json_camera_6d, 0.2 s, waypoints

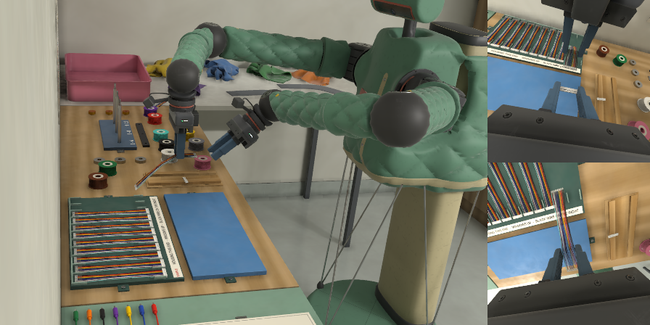R -173 -28 1641, -9 92 37, -26 -38 89, 25. L -80 -27 1675, -79 61 2, -27 -38 88, 32. Base. Camera 1545, 9 -92 -37
{"right": {"position": [-0.173, -0.028, 1.641], "rotation": [-0.962, 0.020, -0.271, -0.258, -0.382, 0.887], "gripper": 0.025}, "left": {"position": [-0.080, -0.027, 1.675], "rotation": [-0.552, -0.692, -0.465, -0.270, -0.379, 0.885], "gripper": 0.032}, "base": [0.000, 0.000, 0.000]}

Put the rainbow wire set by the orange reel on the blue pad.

{"right": {"position": [-0.174, -0.029, 1.641], "rotation": [-0.963, 0.021, -0.269, -0.256, -0.385, 0.887], "gripper": 0.001}, "left": {"position": [-0.101, -0.029, 1.664], "rotation": [-0.552, -0.692, -0.466, -0.271, -0.379, 0.885], "gripper": 0.000}, "base": [0.000, 0.000, 0.000]}
